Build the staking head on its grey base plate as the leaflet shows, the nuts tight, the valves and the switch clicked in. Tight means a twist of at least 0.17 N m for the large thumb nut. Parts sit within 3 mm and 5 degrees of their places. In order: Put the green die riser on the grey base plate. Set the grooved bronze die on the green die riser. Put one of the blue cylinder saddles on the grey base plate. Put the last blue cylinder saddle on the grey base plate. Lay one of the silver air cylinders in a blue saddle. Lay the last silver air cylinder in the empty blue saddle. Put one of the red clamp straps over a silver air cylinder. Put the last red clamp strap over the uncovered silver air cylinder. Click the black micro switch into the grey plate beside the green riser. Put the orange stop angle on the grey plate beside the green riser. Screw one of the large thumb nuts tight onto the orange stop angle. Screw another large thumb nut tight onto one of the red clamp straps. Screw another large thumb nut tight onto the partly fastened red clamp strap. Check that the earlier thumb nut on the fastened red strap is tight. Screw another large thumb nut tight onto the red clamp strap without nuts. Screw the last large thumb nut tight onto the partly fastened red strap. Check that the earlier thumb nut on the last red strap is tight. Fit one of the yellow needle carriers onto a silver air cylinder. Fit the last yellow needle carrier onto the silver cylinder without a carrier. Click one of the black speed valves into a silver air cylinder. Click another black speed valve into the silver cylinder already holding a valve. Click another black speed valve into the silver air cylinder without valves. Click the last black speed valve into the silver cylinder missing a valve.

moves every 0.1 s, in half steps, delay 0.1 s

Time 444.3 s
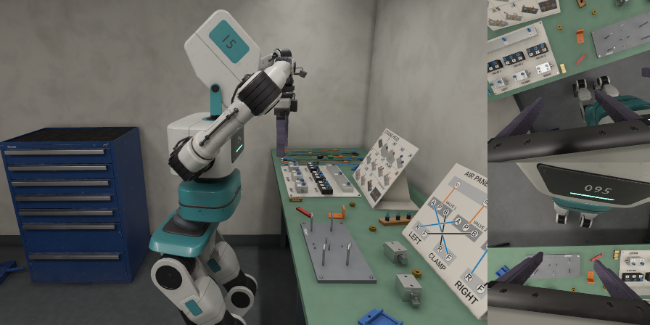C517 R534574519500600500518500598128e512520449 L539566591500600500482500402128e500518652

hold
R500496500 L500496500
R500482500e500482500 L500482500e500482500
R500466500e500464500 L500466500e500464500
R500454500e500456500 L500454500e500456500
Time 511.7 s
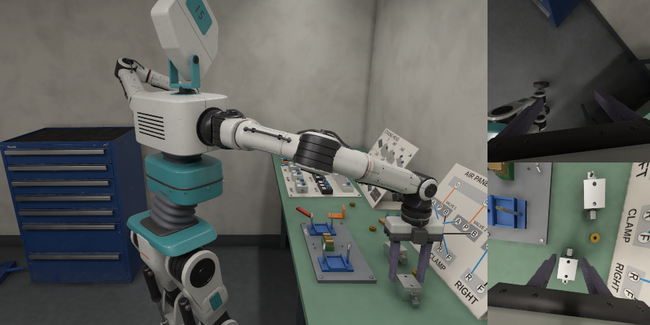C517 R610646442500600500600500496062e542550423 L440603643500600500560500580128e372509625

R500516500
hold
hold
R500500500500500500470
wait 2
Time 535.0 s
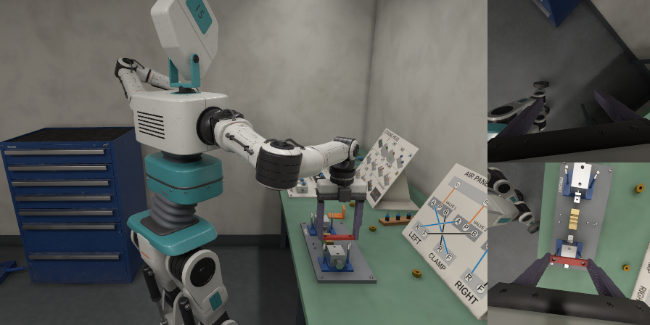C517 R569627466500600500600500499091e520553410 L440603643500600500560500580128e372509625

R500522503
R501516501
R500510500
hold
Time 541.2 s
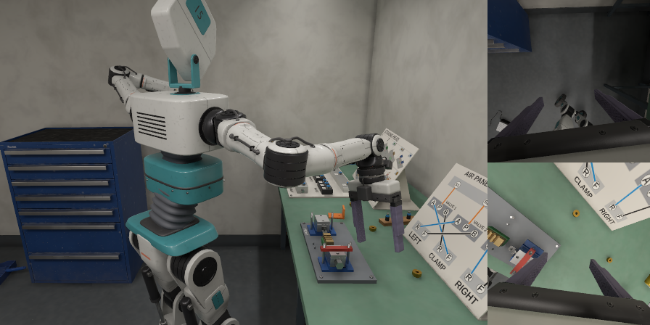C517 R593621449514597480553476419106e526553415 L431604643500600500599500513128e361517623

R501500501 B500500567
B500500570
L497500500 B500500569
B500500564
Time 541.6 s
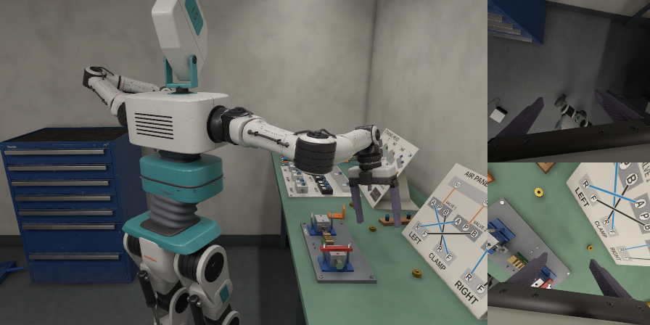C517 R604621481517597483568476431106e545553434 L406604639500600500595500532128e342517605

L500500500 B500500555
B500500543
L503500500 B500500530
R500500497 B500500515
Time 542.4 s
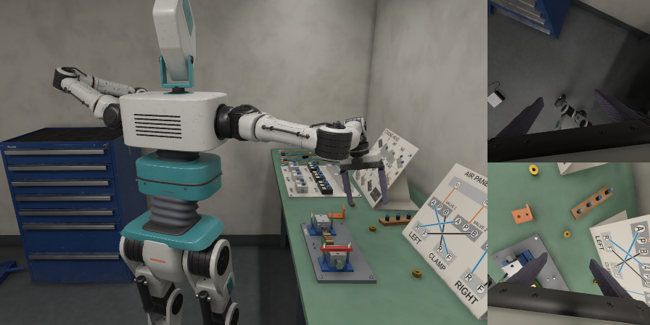C517 R608621515521597487581476446106e559553457 L383604630500600500586500550128e327517585

B523500506
B529500507
B534500508
B539501509
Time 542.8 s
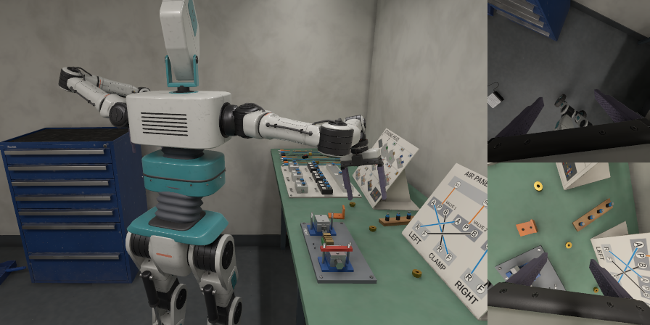C517 R611621527521597488582476448106e564553468 L385604639500600500586500552128e329517592

B543501510
B548500512
B552500513
B556501513
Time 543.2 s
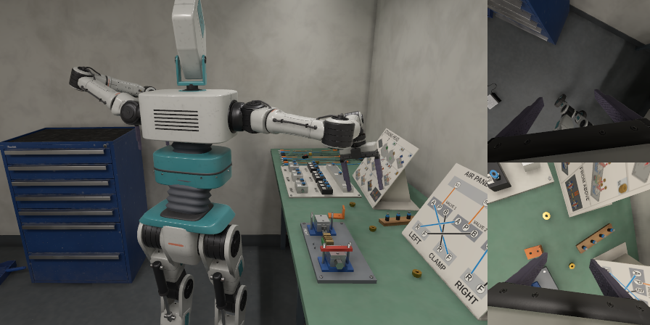C517 R617621550521597488583476450106e571553490 L387604655500600500584500554128e333517607

B559501514
B562501515
B565501516
B567501516
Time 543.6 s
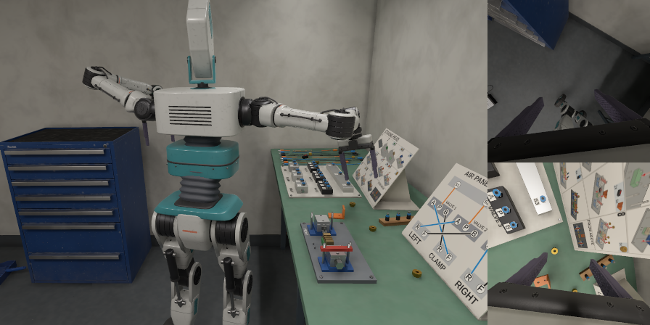C517 R624621582522597489585476454106e581553520 L390604677500600500582500558128e337517626

B569501517
B571501517
B572501517
B572501517
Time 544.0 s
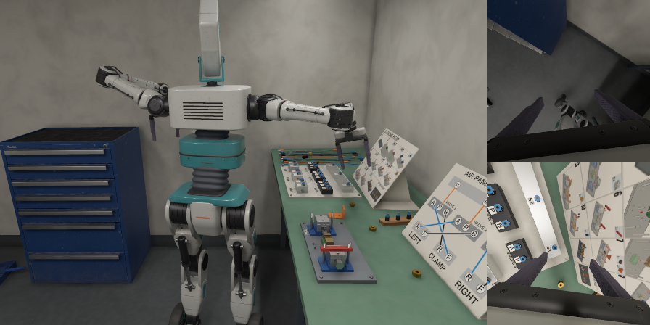C517 R630621621522597490588476458106e590553557 L391604703500600500578500562128e342517650

B573501517
B573501518
B572501518
B570501517
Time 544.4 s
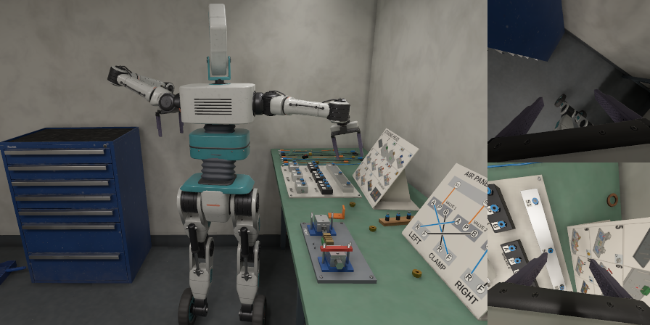C517 R634621661523597491590476463106e598553595 L392604731500600500575500566128e345517675

B569501516
B567501516
B565501516
B562501515
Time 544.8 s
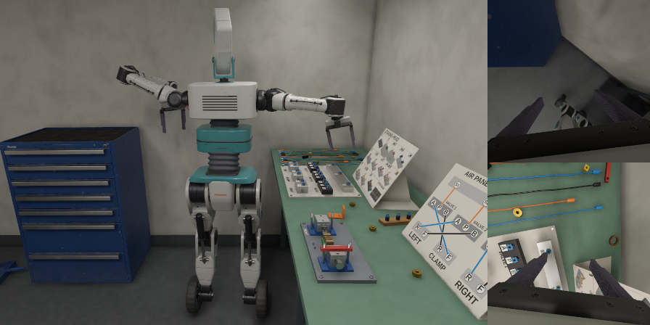C517 R636621700523597492591476468106e604553633 L390604757500600500572500570128e347517699

B558501514
B555501513
B551501512
B547500511
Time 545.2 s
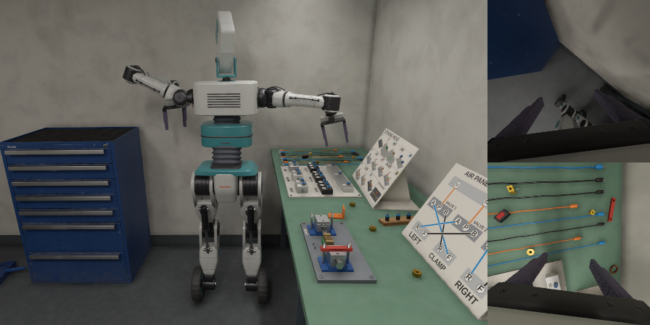C517 R636621734523597493593476472106e607553665 L388604780500600500568500573128e347517720

B542500510
B538500509
B533501508
B528501507
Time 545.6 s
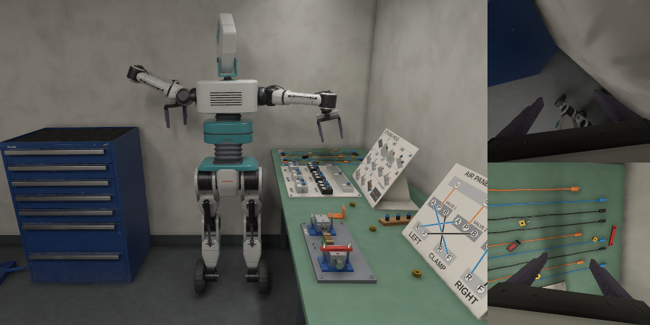C517 R636621756524597494594476474106e608553688 L386604795500600500566500575128e347517735

B522500506
B516500504
B511500502
B506500501
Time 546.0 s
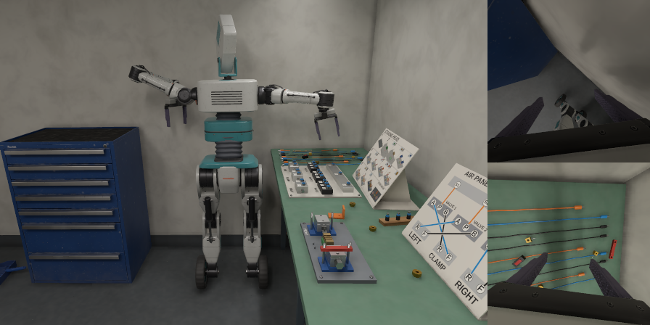C517 R635621771524597494594476477106e609553701 L385604805500600500565500576128e347517743

hold
hold
hold
hold
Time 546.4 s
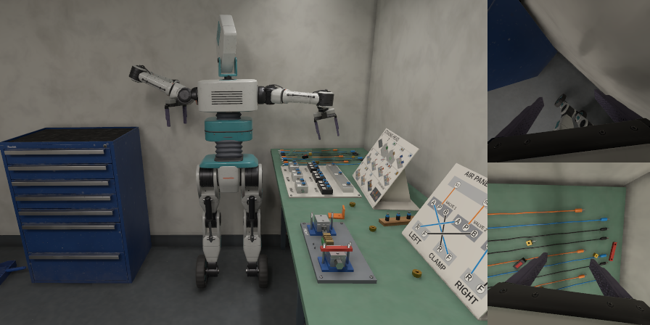C517 R635621773524597495594476477106e609553702 L384604806500600500564500576128e346517744

R503500500500502500500
R516504496503512497500
R533510491504524493500
R561518484509542486500
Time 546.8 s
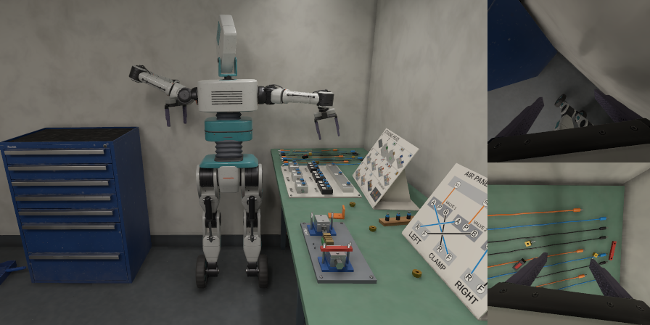C517 R636621773524597495593475473106e609553702 L384604806500600500564500576128e346517744

R587524479515560481500e499508499
R604528474521572478500e500514503
R614530473525578474500e503510509
R618530471528580471500e505508514
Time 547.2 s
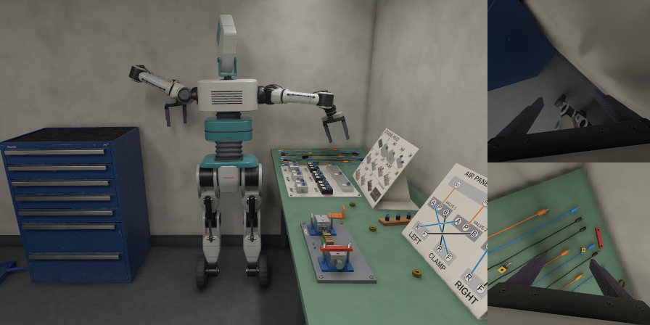C517 R654626768533594492569470435106e609554702 L384604806500600500565500576128e346517744

R617530473531578471500e505512517
R613530474532574470500e508512526
R606528475532568470500e509508530
R588528480529554475500e509508530
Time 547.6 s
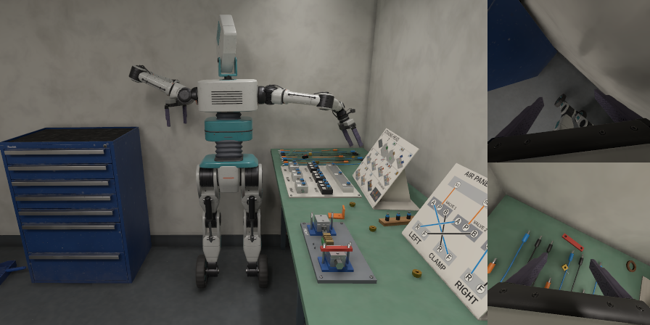C517 R679633762547588488514480403106e610556707 L384604806500600500565500576128e346517744

R568528485523540481500
R544524492517526486500
R524520497510514490500
R510512499504506496500
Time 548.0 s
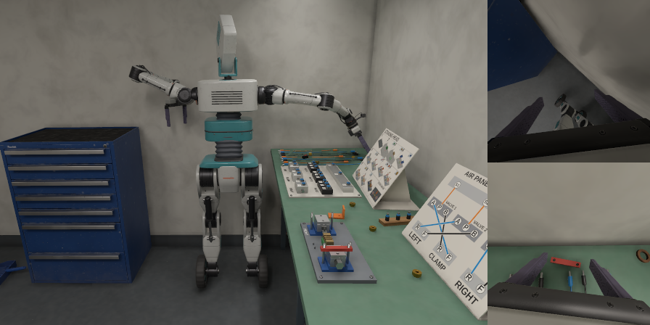C517 R694640758555583487479498402106e612557714 L384604806500600500564500576128e346517744

hold
hold
hold
hold
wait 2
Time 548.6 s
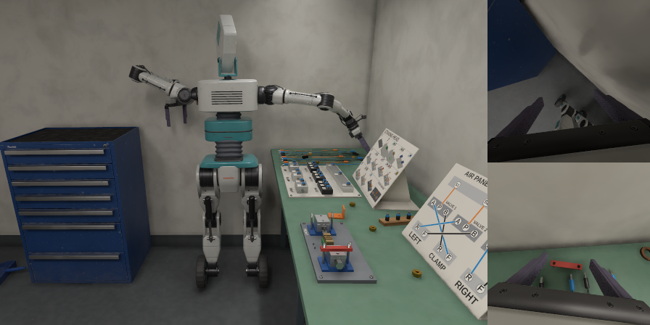C517 R696641758556582487477500403106e612557715 L384604806500600500564500576128e346517744

R501512501
R501524501
R503534503e506486527
R503538503e509480538
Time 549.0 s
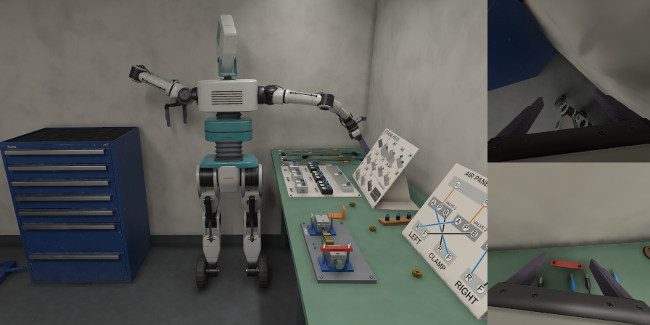C517 R696645758556582487477500403106e613557716 L384604806500600500564500576128e346517744

R501530501e506486533
R500520500e504492521
hold
hold
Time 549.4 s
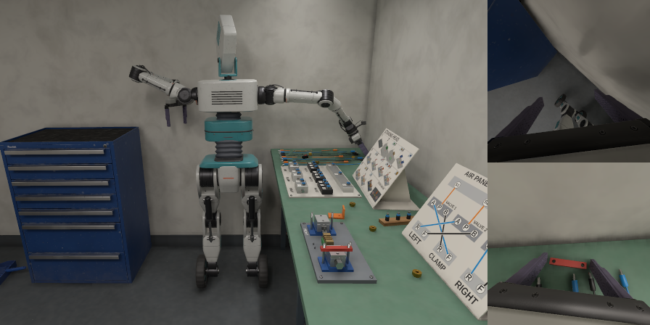C517 R696651758556582487477500403106e614554723 L384604806500600500564500576128e346517744

R499500501
R499500501500500500474
R500500500
hold
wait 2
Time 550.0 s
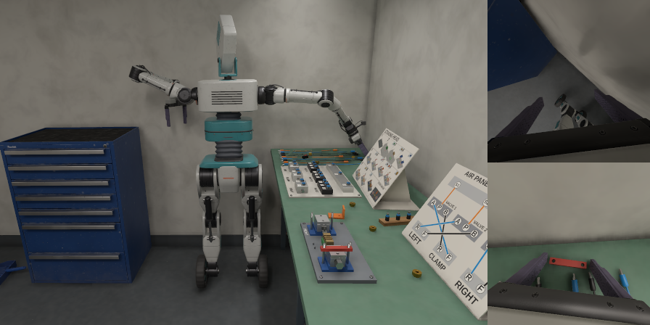C517 R696651758556582487477500403106e614554723 L384604806500600500564500576128e346517744

hold
hold
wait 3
R497480503 L500500500500518500500
R491458508e497494470 L500500500500538500500
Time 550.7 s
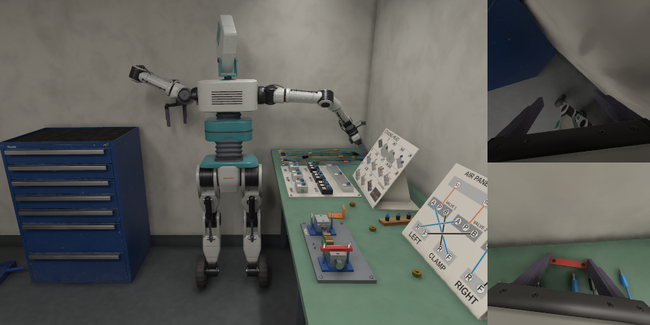C517 R696650758556582487477500403091e614554723 L384604806500600500566500575128e346517744

R475434523500496500500 L500500500500560500500
R458416542499494501500 L500500500500576500500
R444410555499494501500 L500500500500578500500
R437414562500492500500 L499500501500572500500
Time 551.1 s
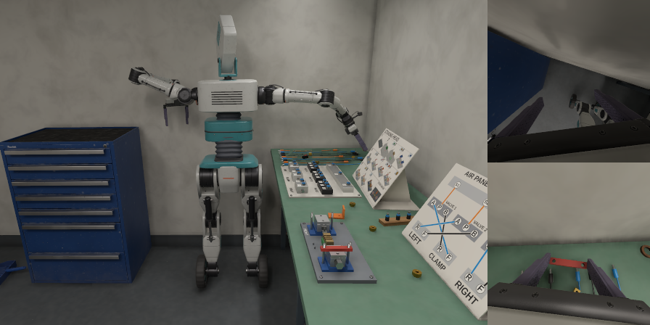C517 R689634765556582488480500402091e613552715 L384604806500600500593500536128e345520744

R434418564501492501500 L499500501500554500500
R431420564500492503500 L500502500500534500500
R431422567499490501500e504504519 L500500500500518500500
R431422567499490501500 L500500500
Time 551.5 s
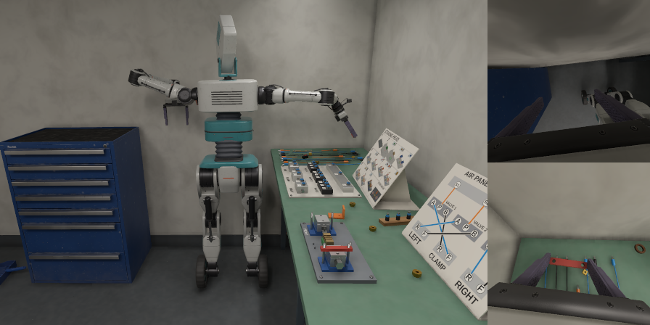C517 R675616779556583492487500401091e612551713 L384604806500600500600500500128e344522744

R431420567500492500500
R433422566500492500500
R440430559500492503500
R450442549500494503500
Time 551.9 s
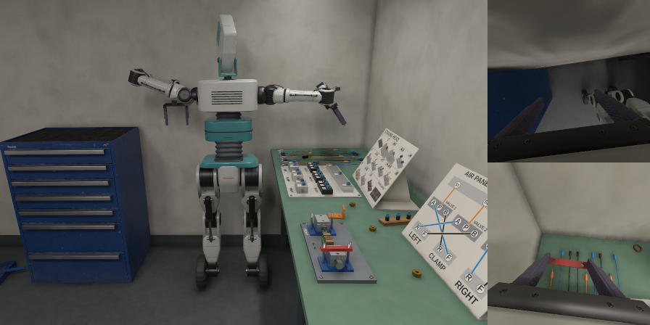C517 R660598793556583496493500400091e614551720 L384604806500600500600500499128e344522744

R465458536500496500500
R479474522
R490488510500498500500
hold
